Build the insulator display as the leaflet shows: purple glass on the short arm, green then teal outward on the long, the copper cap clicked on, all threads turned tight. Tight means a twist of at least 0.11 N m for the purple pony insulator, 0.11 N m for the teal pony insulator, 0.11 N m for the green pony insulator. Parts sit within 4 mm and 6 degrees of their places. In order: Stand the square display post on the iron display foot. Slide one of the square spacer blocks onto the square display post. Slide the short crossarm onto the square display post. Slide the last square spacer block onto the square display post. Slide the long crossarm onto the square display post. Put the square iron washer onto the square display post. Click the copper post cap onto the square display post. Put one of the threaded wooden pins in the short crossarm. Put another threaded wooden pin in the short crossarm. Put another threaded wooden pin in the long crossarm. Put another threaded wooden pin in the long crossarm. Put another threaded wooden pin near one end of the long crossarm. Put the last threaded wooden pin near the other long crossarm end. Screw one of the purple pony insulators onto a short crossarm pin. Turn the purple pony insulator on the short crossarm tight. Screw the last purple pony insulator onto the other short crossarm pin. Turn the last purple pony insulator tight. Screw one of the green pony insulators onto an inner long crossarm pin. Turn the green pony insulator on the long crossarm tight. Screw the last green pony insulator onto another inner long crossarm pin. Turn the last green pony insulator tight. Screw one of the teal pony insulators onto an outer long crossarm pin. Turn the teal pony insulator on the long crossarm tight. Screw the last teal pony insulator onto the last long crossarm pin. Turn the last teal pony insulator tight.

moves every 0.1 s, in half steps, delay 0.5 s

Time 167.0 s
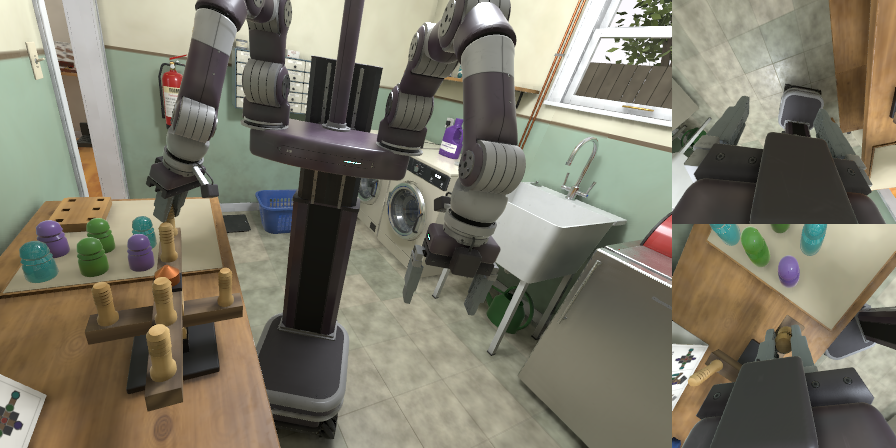C527 R420586402463592513535501594022e449475432 L555581350500600499400500510094e553476402

hold
R499498502
R499482502
R500454502
R499436502501496498500
R496432501503490495500
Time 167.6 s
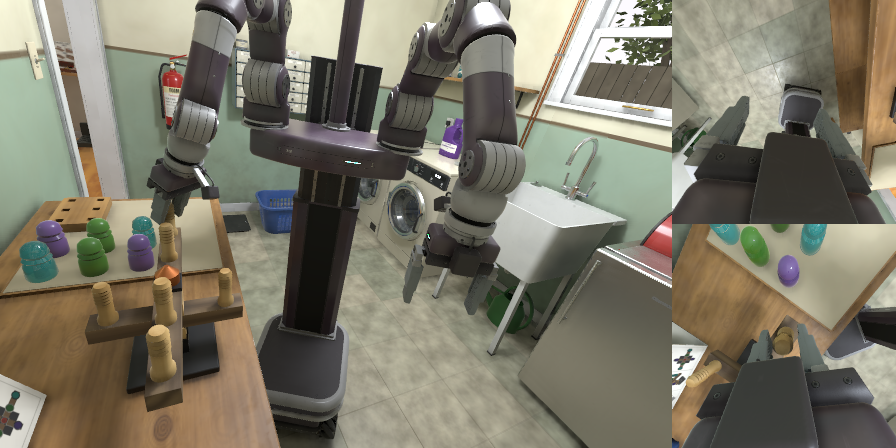C527 R420587402463592513534500594039e449475432 L555581350500600499400500510094e553476402

R487448499506480492500
R470474495512466489500
R459500494513456486500
R458518496513452486500
R457530501513448484503
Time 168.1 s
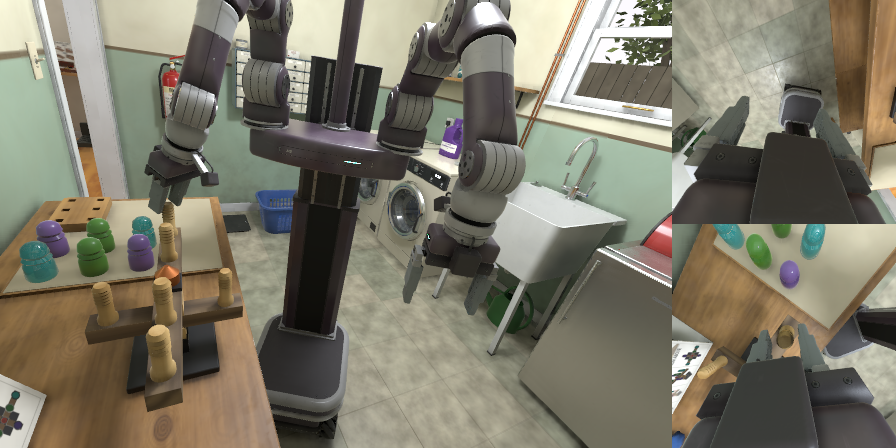C527 R420575402464593512531500595039e449467438 L555581350500600499400500510094e553476402

R458536504513442484500
R461542510511438485512
R463548516510434483500
R462552520510432483521
R466556527508428483500
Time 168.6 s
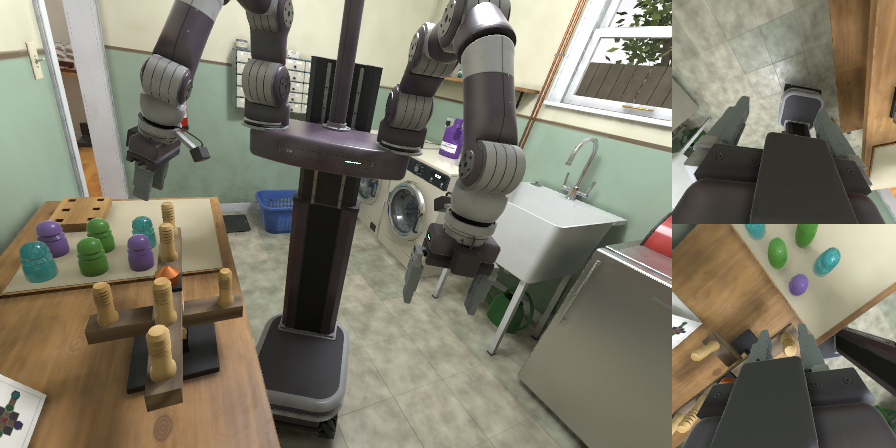C527 R411574400471595510494487599039e442467436 L555581350500600499400500510094e553476402

R471560534506426482510
R475560539504424483500
R479556540500428485504
R485550541497436486500
R491544539495442487500
